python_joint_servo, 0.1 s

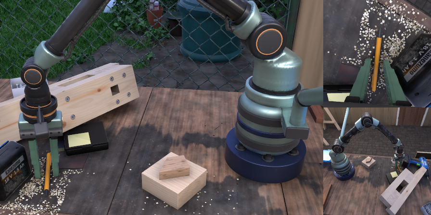R joints -15 48 89 39 84, 469 124 14, 6 2 -100, 93 35 6, 26. Camera 132 721 526, 12 -86 -49, -99 -14 -1
arm.servo_j([-0.259, 0.836, 1.555, 0.689, 1.467])
arm.gripper.move(0.026)

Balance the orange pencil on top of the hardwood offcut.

arm.servo_j([-0.258, 0.836, 1.556, 0.688, 1.467])
